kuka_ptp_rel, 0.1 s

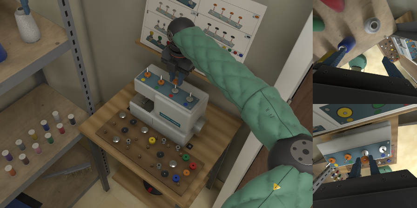R joints 110 55 -114 81 102 -85 65, 875 -507 980, 0 0 -100, -67 -75 0, 23. L joints 120 14 -104 65 -62 97 -131, 901 -9 1260, 0 0 -100, 0 -100 0, 110. Torso joints 584. Camera 178 -373 1715, 63 -6 -78, -7 -100 2

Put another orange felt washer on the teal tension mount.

R: PTP_REL {A1 -0.05, A2 0.11, A3 -0.02, A4 0.20, A5 -0.22, A6 0.19, A7 0.11}
R: GRIP(17.4)
